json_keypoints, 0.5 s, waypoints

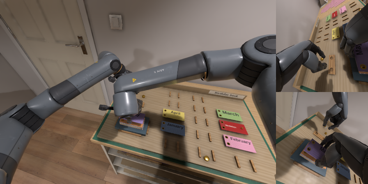R 466 41 90, -1 1 -100, 97 -23 -1, 53, tips 17 12 123, 27 82 125, 6 82 124, -13 42 56. L 602 43 122, 0 0 -100, -28 96 0, 7, tips 17 -29 123, 25 -63 125, 6 -44 75, -13 -40 67. Base. Camera 133 2 558, 73 2 -68, 3 -100 0
{"right": {"points": [467.1, 39.9, 209.7, 430.1, 49.2, 90.2, 501.5, 32.1, 89.3], "thumb": [17.0, 12.2, 123.3], "index": [26.8, 82.3, 124.7], "middle": [5.6, 82.0, 124.3], "ring": [-13.5, 41.8, 56.4]}, "left": {"points": [602.7, 43.2, 241.8, 598.7, 56.2, 121.8, 606.2, 30.0, 121.8], "thumb": [17.0, -29.5, 123.1], "index": [24.9, -62.9, 125.1], "middle": [5.6, -43.6, 75.0], "ring": [-13.1, -40.0, 66.9]}, "base": [0.0, 0.0, 0.000]}

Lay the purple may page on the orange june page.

{"right": {"points": [466.9, 39.1, 204.4, 436.6, 46.9, 84.8, 493.8, 33.3, 83.9], "thumb": [17.6, 22.3, 122.6], "index": [26.9, 77.1, 124.5], "middle": [5.6, 75.5, 123.3], "ring": [-13.3, 41.9, 56.3]}, "left": {"points": [602.7, 43.4, 241.8, 598.6, 56.5, 121.8, 606.2, 30.0, 121.8], "thumb": [17.0, -28.8, 123.1], "index": [25.3, -62.9, 125.1], "middle": [5.6, -44.2, 74.4], "ring": [-13.3, -40.3, 66.4]}}
